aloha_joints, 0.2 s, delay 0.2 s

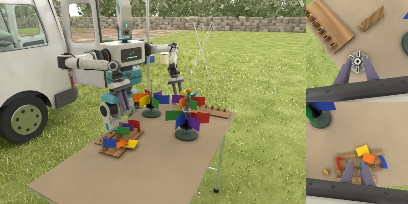R joints 109 71 -109 111 -95 73 36, 487 -349 998, 29 2 -96, 8 -100 0, 20. L joints 84 86 -116 134 -132 49 45, 375 306 862, 40 -13 -91, -31 -95 0, 38. Torso joints 402. Base. Camera 1439 -1085 1527, -65 66 -38, 71 70 -1
[1.473, 1.493, -2.021, 2.340, -2.309, 0.857, 0.790, 0.30, 1.905, 1.235, -1.906, 1.934, -1.650, 1.270, 0.628, 0.16, 0.402, 0.000, 0.000, 0.000]

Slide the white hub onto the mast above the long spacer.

[1.463, 1.426, -2.138, 2.277, -2.447, 0.774, 0.901, 0.30, 1.904, 1.236, -1.906, 1.935, -1.651, 1.269, 0.628, 0.16, 0.403, 0.000, 0.000, 0.000]
